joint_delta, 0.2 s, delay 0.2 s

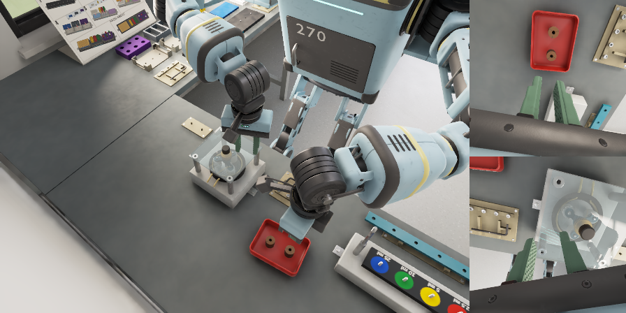R joints 118 13 -102 91 -83 79 52, 478 -10 170, 1 0 -100, 42 -91 0, 34. L joints 106 30 -86 72 86 -91 -49, 597 208 172, 0 0 -100, -100 1 0, 18. Torso joints 456. Base. Camera 872 272 781, -46 -38 -80, -60 80 -3

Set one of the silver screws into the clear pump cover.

R458384499421477488128484 L502500501501500499501499 T499 B500500500
